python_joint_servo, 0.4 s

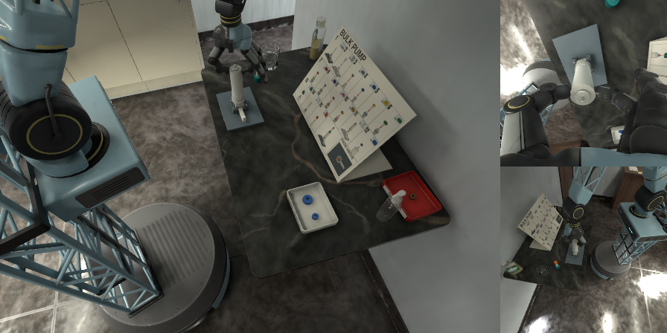R joints -7 28 11 123 -10 30 61, 572 151 920, 0 0 -100, 81 -59 0, 34, tips 0 -31 158, 30 95 176, 0 26 160, -30 98 175. Torso joints 511. Camera 202 -561 1551, 27 48 -83, 84 -54 -4
arm.servo_j([-0.131, 0.482, 0.184, 2.145, -0.168, 0.529, 1.067])
arm.gripper.move(0.034)
arm.move_thumb(0.000, -0.031, 0.158)
arm.move_index(0.030, 0.095, 0.176)
arm.move_middle(0.000, 0.026, 0.160)
arm.move_ring(-0.030, 0.098, 0.175)
torso.move(0.511)

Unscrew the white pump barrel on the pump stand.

arm.servo_j([0.062, 0.509, 0.409, 2.150, -0.375, 0.550, 0.401])
arm.gripper.move(0.019)
arm.move_thumb(0.000, -0.014, 0.150)
arm.move_middle(0.000, 0.000, 0.146)
arm.move_ring(-0.030, 0.097, 0.176)
